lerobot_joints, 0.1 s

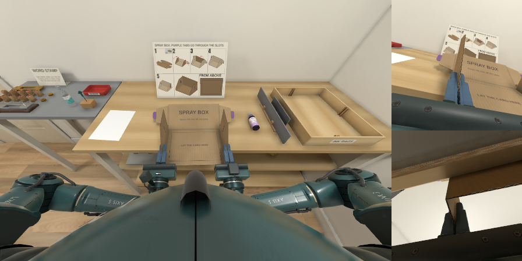R joints 42 38 -110 116 -66 -97 -71, 399 -122 834, 99 3 14, -3 100 0, 2. L joints 39 38 -106 116 -65 -98 -73, 398 129 832, 99 3 12, 3 -100 0, 2. Torso joints 341. Base. Head 0 49. Camera 108 0 1266, 66 0 -75, 0 -100 0
{"right_j1.pos": 41.9, "right_j2.pos": 38.0, "right_j3.pos": -109.9, "right_j4.pos": 116.2, "right_j5.pos": -65.9, "right_j6.pos": -97.4, "right_j7.pos": -71.4, "right_grip.pos": 1, "left_j1.pos": 38.6, "left_j2.pos": 37.7, "left_j3.pos": -106.1, "left_j4.pos": 116.2, "left_j5.pos": -65.4, "left_j6.pos": -98.4, "left_j7.pos": -73.5, "left_grip.pos": 1, "t1.pos": 341.0, "forward.pos": 0.0, "left.pos": 0.0, "turn_left.pos": 0.0, "pan.pos": 0.0, "tilt.pos": 48.6}

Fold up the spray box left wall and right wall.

{"right_j1.pos": 42.1, "right_j2.pos": 38.2, "right_j3.pos": -110.1, "right_j4.pos": 116.4, "right_j5.pos": -65.9, "right_j6.pos": -97.0, "right_j7.pos": -71.5, "right_grip.pos": 0, "left_j1.pos": 41.5, "left_j2.pos": 40.4, "left_j3.pos": -102.1, "left_j4.pos": 124.8, "left_j5.pos": -54.1, "left_j6.pos": -95.9, "left_j7.pos": -79.7, "left_grip.pos": 38, "t1.pos": 341.1, "forward.pos": 0.0, "left.pos": 0.0, "turn_left.pos": 0.0, "pan.pos": 0.0, "tilt.pos": 48.5}
